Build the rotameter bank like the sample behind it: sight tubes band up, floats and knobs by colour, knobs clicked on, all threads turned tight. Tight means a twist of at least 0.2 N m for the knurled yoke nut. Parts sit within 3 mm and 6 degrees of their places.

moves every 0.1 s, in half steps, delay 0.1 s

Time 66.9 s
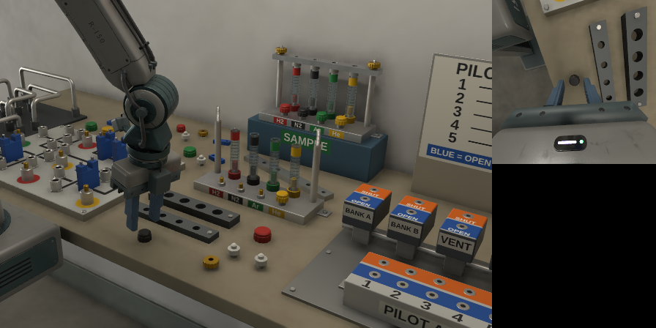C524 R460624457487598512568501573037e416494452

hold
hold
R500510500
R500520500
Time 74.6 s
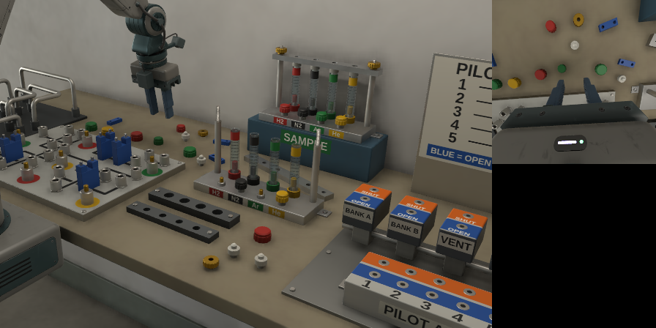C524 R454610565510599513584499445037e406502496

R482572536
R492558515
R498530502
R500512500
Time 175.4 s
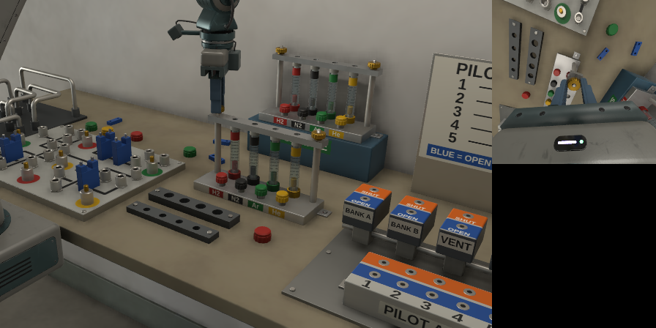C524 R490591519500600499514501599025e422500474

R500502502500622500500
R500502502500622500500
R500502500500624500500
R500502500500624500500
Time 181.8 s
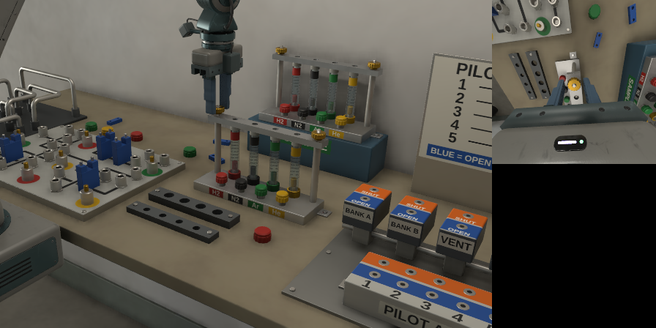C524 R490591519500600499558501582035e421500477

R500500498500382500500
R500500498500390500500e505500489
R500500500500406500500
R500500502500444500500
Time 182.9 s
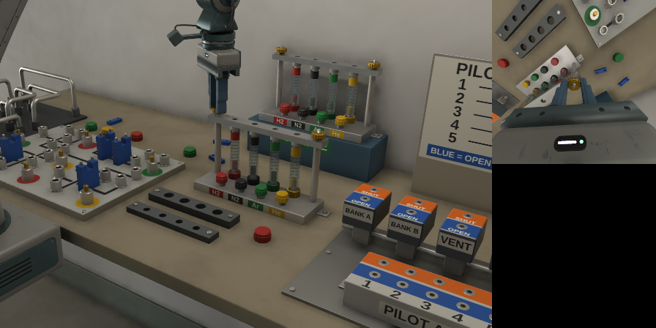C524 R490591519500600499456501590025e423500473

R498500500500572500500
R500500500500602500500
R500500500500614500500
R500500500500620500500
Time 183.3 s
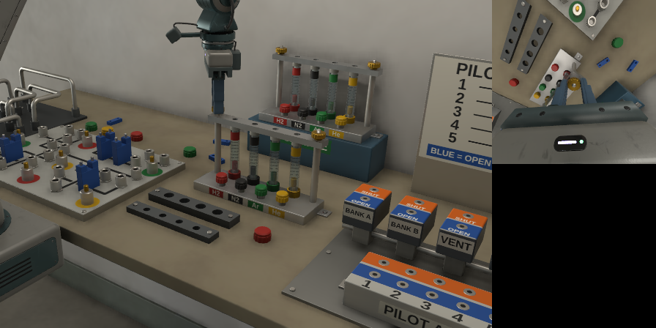C524 R490591519500600499496501600025e422500475

R500502500500622500500
R500502500500622500500
R500502500500622500500
R500500500500622500500
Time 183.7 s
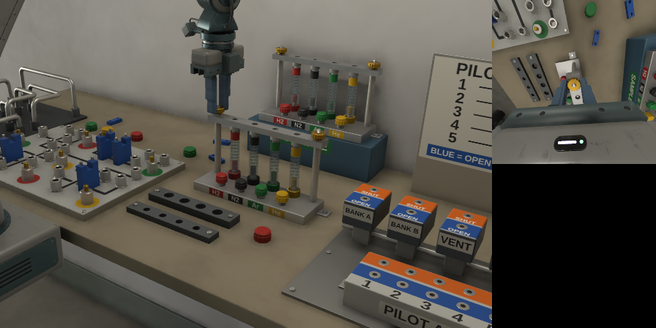C524 R490591520500600499572501570025e420500478

R500500500500624500500
R500502500500622500500
R500502500500622500500
R500502500500622500500
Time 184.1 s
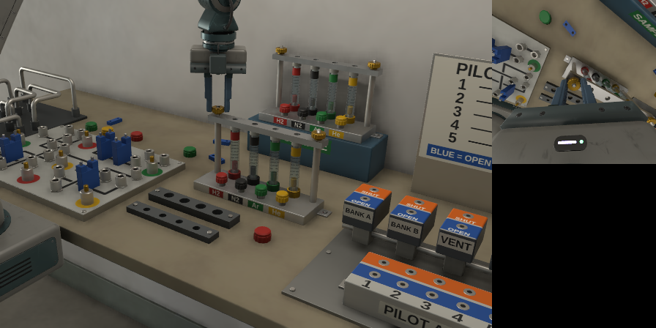C524 R490591520499600499600501492025e419500482

R500502500500622500500
R500502500500622500500
R500502498500622500500e485504526
R500502498500622500500
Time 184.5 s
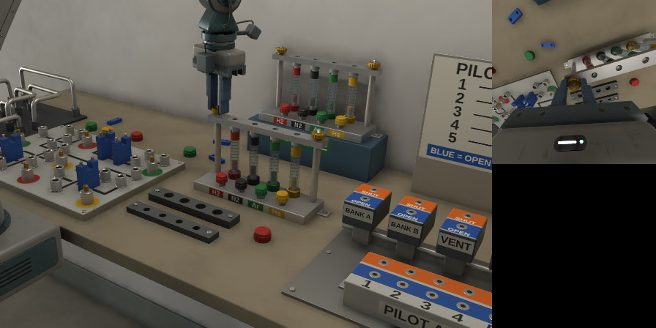C524 R490591520499600499561500420025e417501485

R500502498500622500500
R500502498500622500500
R500502498500622500500
R500502498500622500500
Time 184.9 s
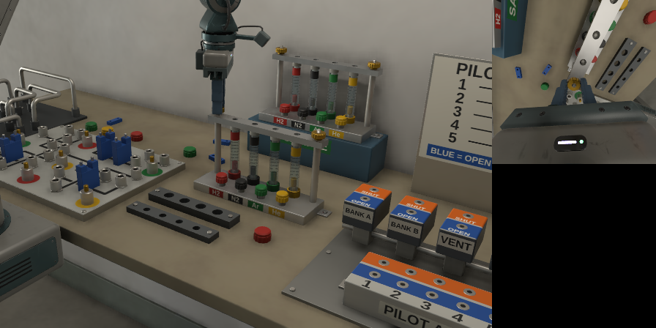C524 R490591519499600500480499402025e414502490

R500502498500622500500
R498502498500622500500
R498502498500622500500
R498502498500622500500e484516536
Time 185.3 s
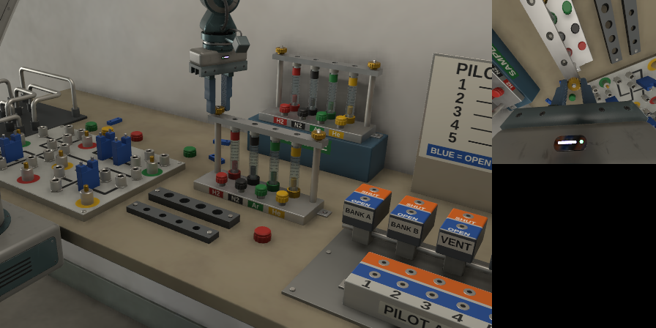C524 R490591519499600500414499450025e411503495

R498502498500622500500
R498502498500622500500
R498502498500622500500
R500502498500622500500
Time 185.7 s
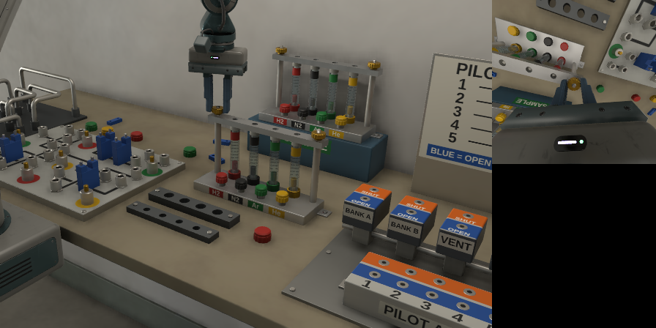C524 R490591519500600500405500531025e408506502

R500502500500620502500
R500502500500612502500
R500502498500594500500e487532546
R500502498500558500500
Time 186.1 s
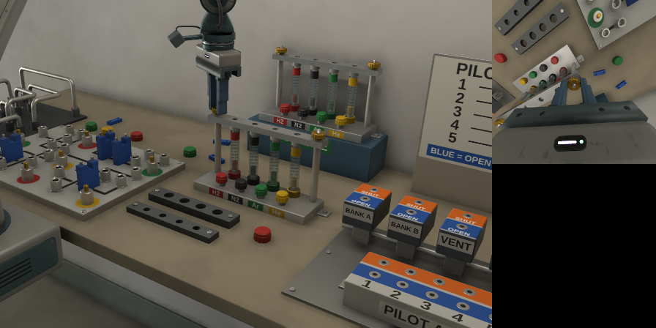C524 R490591520500600500450500587025e405511510

hold
hold
hold
R500502498500500500511
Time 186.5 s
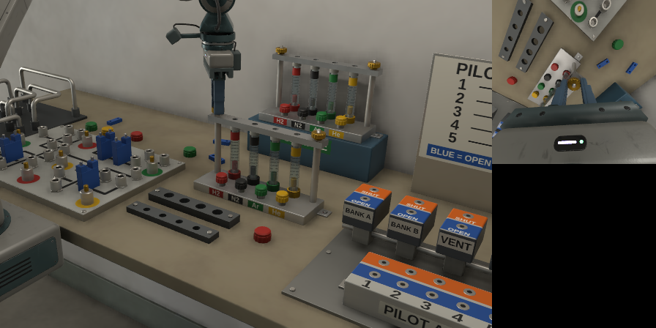C524 R490591520500600500483500598025e404514514

hold
R500500500
hold
R500500500500480500500
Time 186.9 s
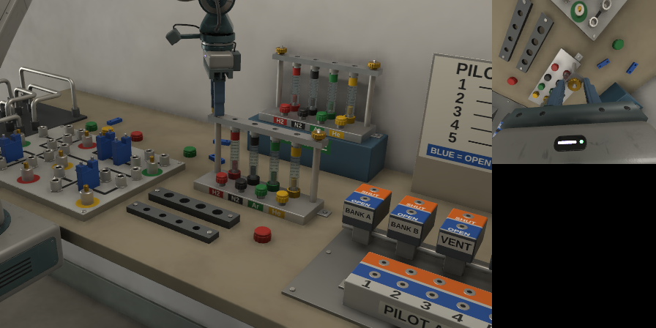C524 R490592519500600500483500599036e404514514

R500500500500448500500
R500500498500414500500
R500498500500392500500
R500498500500382500500
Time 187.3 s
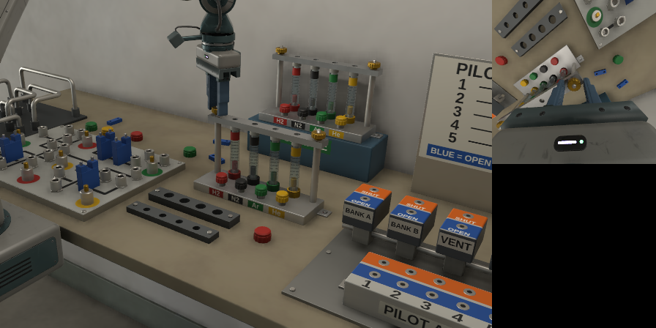C524 R490592519500600500445500583036e405512510

R500498500500378500500
R502500500500378500500
R500500500500378500500
R502500500500380500500
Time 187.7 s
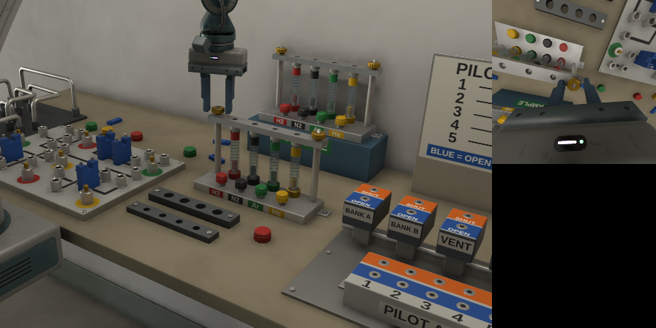C524 R490592519499600500401499514036e408506502

R500500500500380500500e513488472
R500500500500378500500
R500500500500378500500
R500498500500378500500
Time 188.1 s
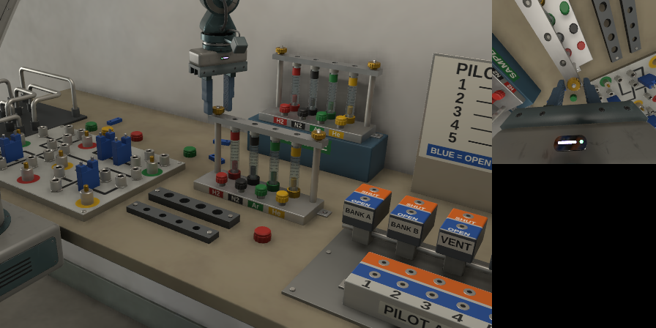C524 R490592519499600500424499435036e411504496

R500500500500378500500
R500500502500378500500
R500500500500378500500
R502500500500378500500
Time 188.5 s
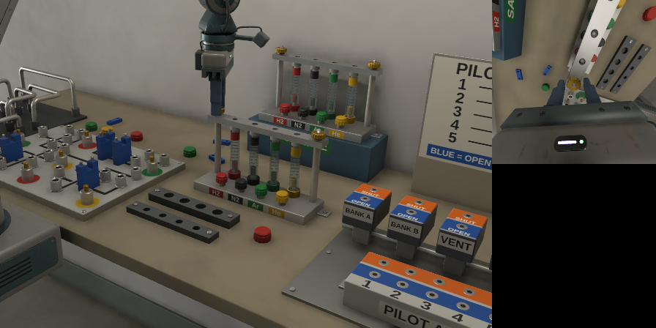C524 R490592519499600499487499401036e414502490

R500500500500378500500
R500498502500378500500
R498500500500380500500
R500500500500380500500
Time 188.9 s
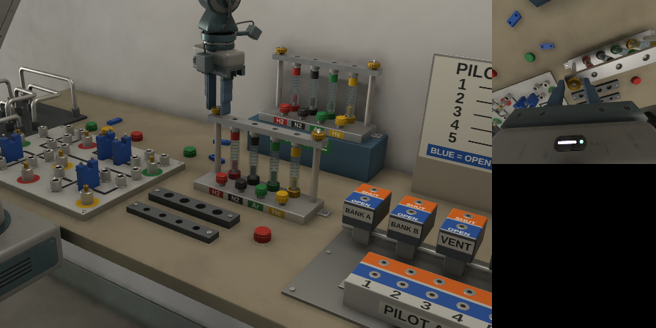C524 R490592520499600499574500432036e416501485

R500500500500378500500
R500498500500378500500
R498500500500378500500e505498487
R498500500500378498500
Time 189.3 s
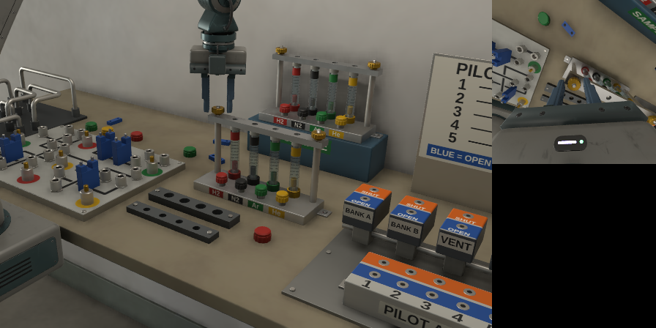C524 R490592520499600499600501510036e419500481

R500500500500378498500
R500500500500378500500
R500500498500378500500
R500500500500378500500
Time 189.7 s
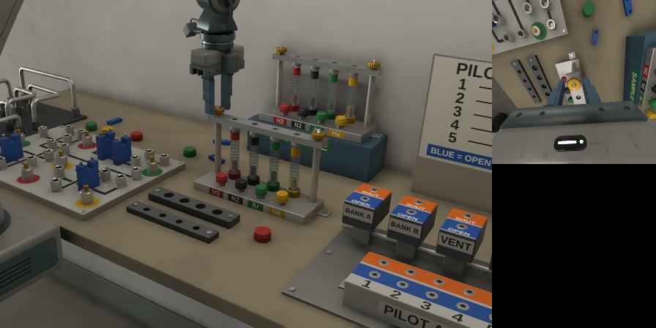C524 R490592520500600499558501581036e420500478

R500500498500378500500
R500500500500384500500
R500500500500396500500
R498500500500424500500
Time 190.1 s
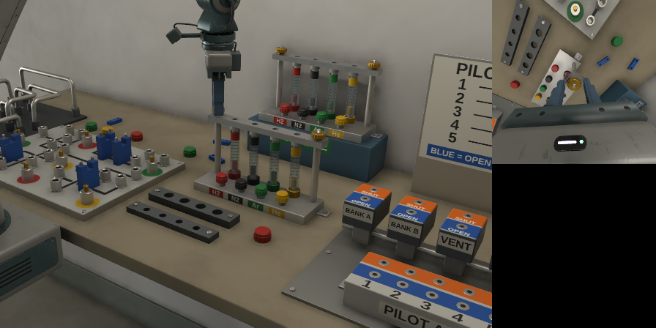C524 R490592519500600499490501599036e422500474

R500500500500462500500
R500500500500488500464
hold
hold
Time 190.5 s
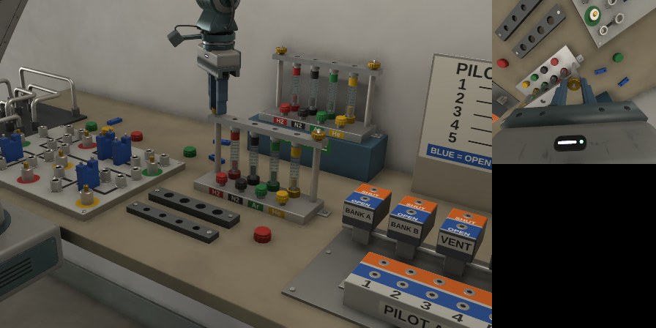C524 R490592519500600499456500590026e423500473

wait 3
R500500500500536500500
R500500500500574500500
R500502500500602500500
R500502500500614500500
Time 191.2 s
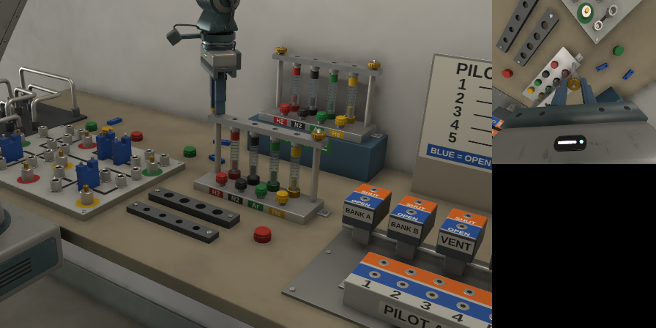C524 R490592519500600499478501598025e423500474

R500502500500620500500
R500502500500622500500
R500502500500622500500
R500502500500624500500
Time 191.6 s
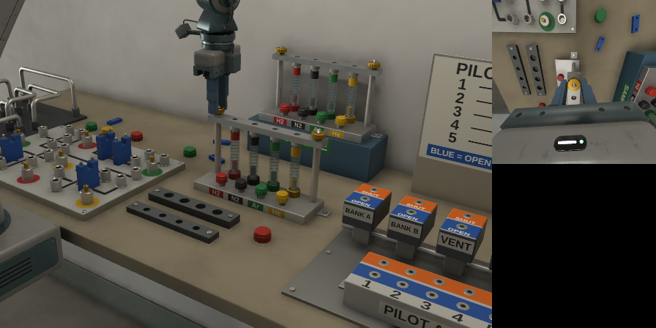C524 R490592520500600499546501589025e421500477

R500502500500624500500
R500502500500622500500e487502526
R500502500500622500500
R500502500500622500500
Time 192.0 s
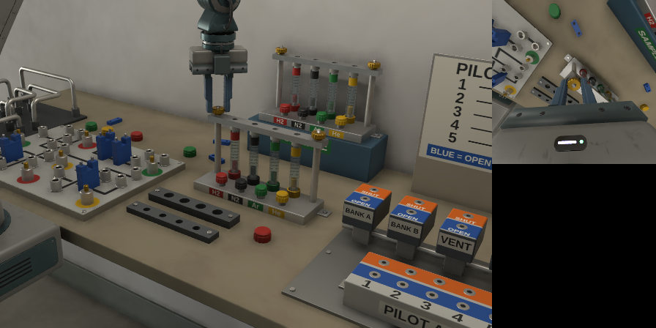C524 R490592520500600499599501513025e419500481

R500502500500622500500
R500502500500622500500
R500502498500622500500
R500502498500622500500
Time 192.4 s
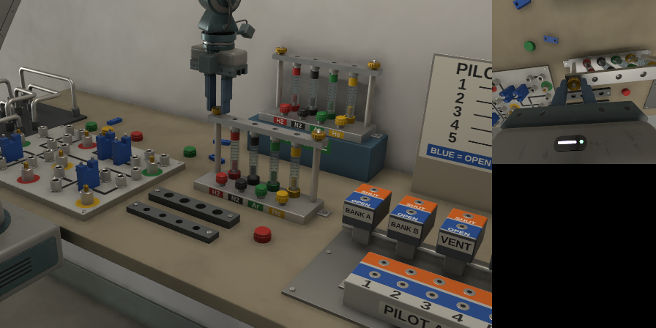C524 R490592520499600499575500434025e417501485

R500502498500622500500
R500502498500622500500
R500502498500622500500
R500502498500624500500
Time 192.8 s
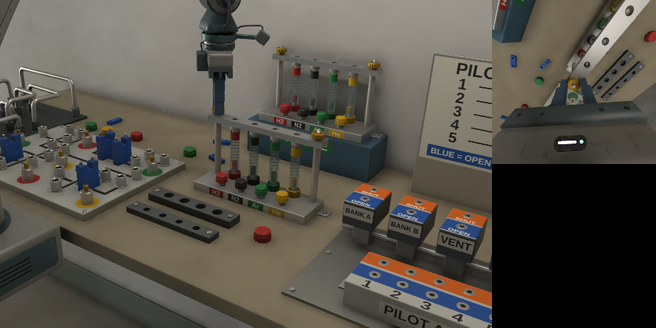C524 R490592520499600499511499401025e414502490

R500502498500624500500e483510530
R498502498500622500500
R498502498500622500500
R498502498500622500500
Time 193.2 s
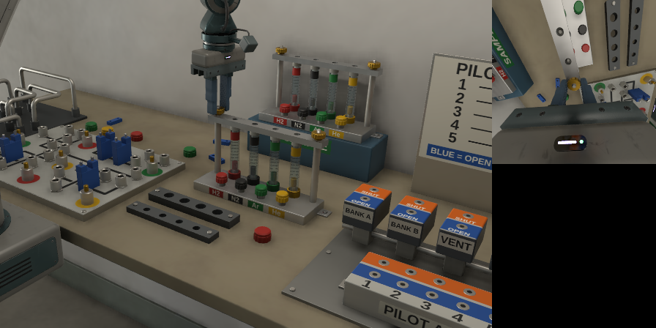C524 R490592519499600500433499426025e412504495

R498502498500622500500
R498502498500622500500
R498502498500622500500e483522542
R498502500500622500500
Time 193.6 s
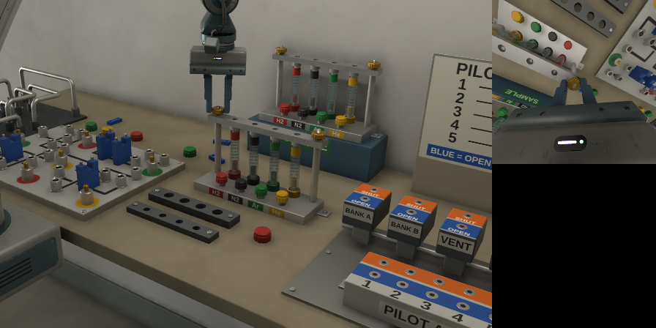C524 R490592519499600500401499512025e409506501

R500502500498622500500
R500502500498622500500
R500502500500612500500
R500502498500594500500e489532542
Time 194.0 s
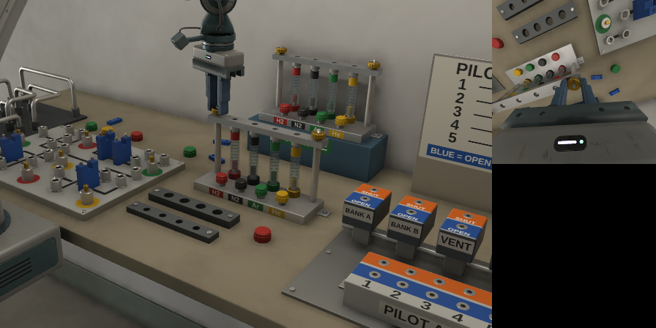C524 R490592520500600500443500582025e406511510

R500502498500558500500
hold
hold
hold
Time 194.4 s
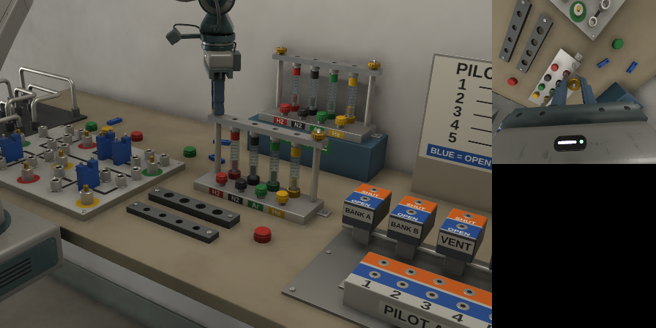C524 R490592520500600500484500599025e404515515

R500502498500500500510
hold
hold
hold
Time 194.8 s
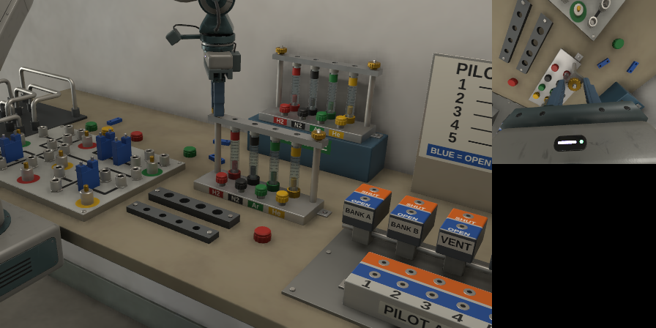C524 R490592519500600500485500599035e404515515

R500500500500480500500
R500498500500448500500
R500498500500418500500
R502498500500398500500
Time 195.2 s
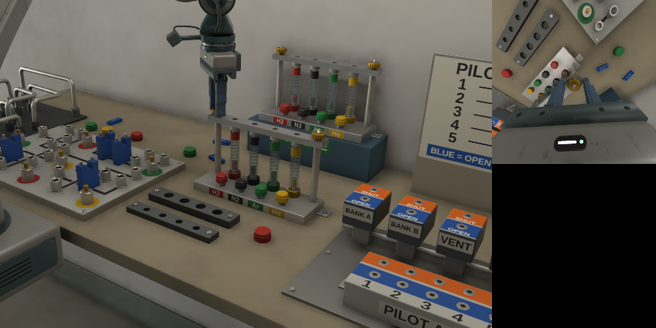C524 R490592519500600500463500593035e404514514

R500500500500386500500
R500500500500382500500
R500500498500384500500
R500500500500384500500e512482468
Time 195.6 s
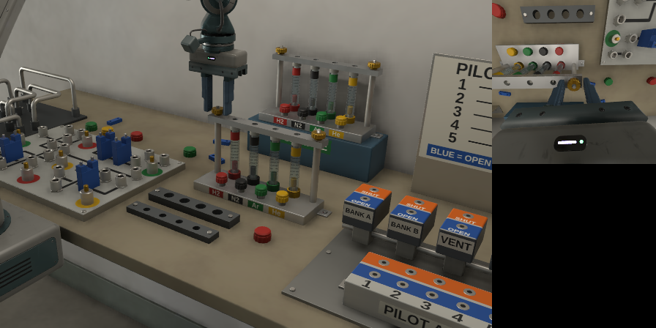C524 R490592519499600500413499549035e407509506

R500500500500384500500
R500500500500382500500
R502498500500382500500
R502498500500384500500
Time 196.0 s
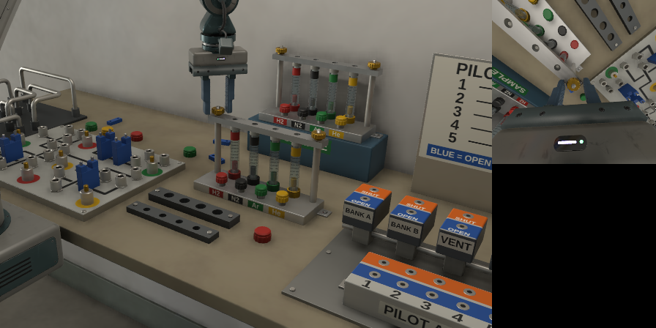C524 R490592519499600500408499461035e410505499

R500500502500384500500
R500500500500384500500
R500500500500382500500
R500500500500382500500
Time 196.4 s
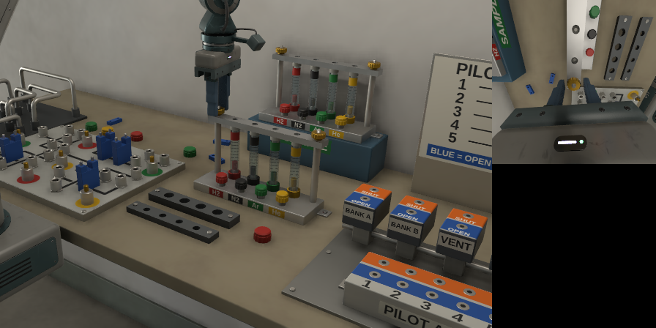C524 R490592519499600499465499406035e413503493

R500500502500382500500
R500500500500384500500
R500500500500384500500
R500498500500384500500
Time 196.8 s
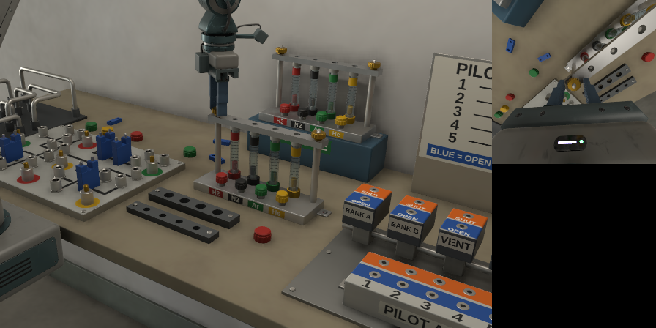C524 R490592519499600499544500410035e415501488

R498498500498382500500e507498487
R500500500500382500500
R498502502500382500500
R500500500500384500500
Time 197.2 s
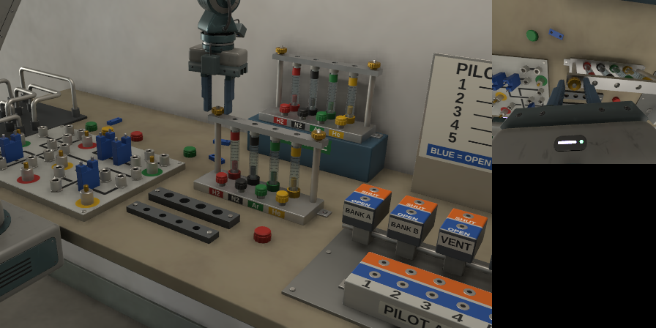C524 R490592520499600499596500471035e417501484

R500500500500384500500
R500500500500384500500
R500500500500382500500
R500498498500382500500
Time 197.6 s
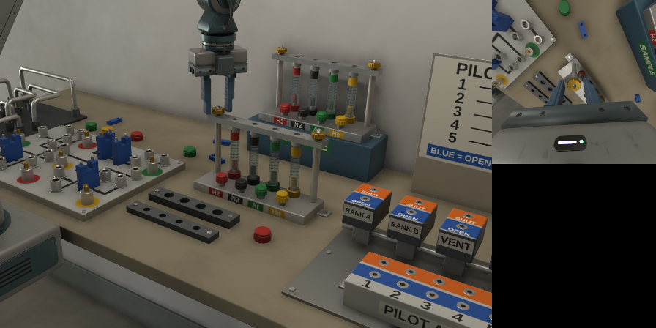C524 R490592520500600499587501549035e419500481

R498498500500384500500
R500500498500384500500
R500500500500388500500
R500500500500400500500
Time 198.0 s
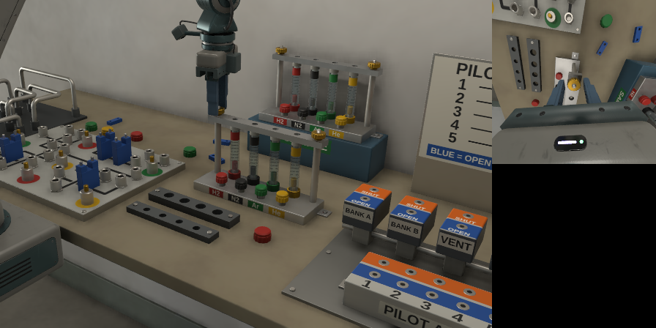C524 R490592520500600499534501594035e421500477

R500500500500426500500
R500500500500462500500
R500500500500490500464
hold
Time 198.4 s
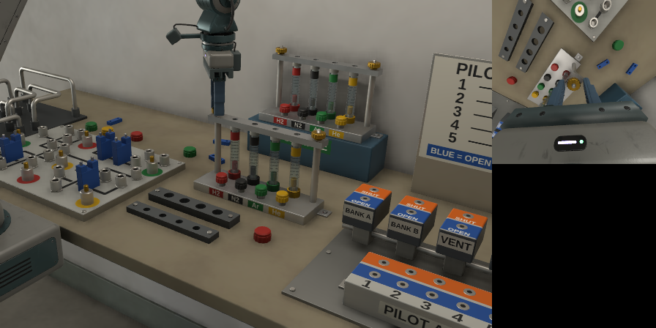C524 R490592520500600499481501598035e423500474

hold
hold
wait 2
R500500500502536500500
R500502500502572500500
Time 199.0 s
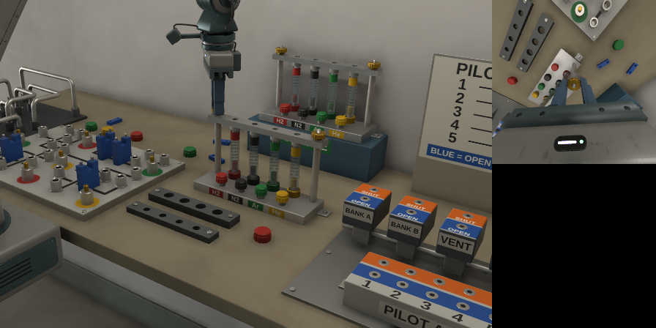C524 R490592519500600499483501599025e423500474

R500502500500602500500
R500502500500614500500e487500524
R500502500500622500500
R500502500500624500500
